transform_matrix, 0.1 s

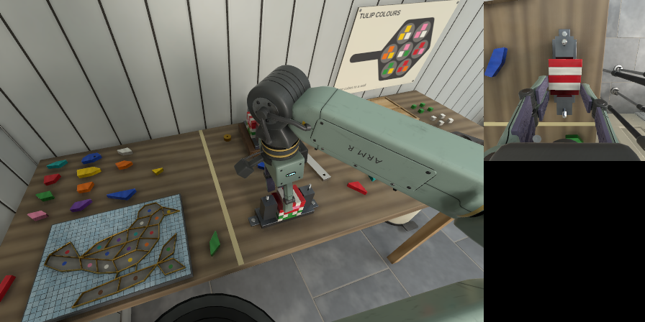R 488 -197 86, 0 -15 -99, -100 0 0, 51. Base. Camera 233 -24 485, 67 -21 -71, -30 -95 0
matrix: -0.002 -1.000 0.002 0.488 -0.988 0.001 -0.155 -0.197 0.155 -0.003 -0.988 0.086; gripper: 0.051
base: 0.000 0.000 0.000

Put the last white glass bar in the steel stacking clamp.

matrix: -0.003 -1.000 0.002 0.488 -0.988 0.003 -0.156 -0.197 0.156 -0.002 -0.988 0.085; gripper: 0.059
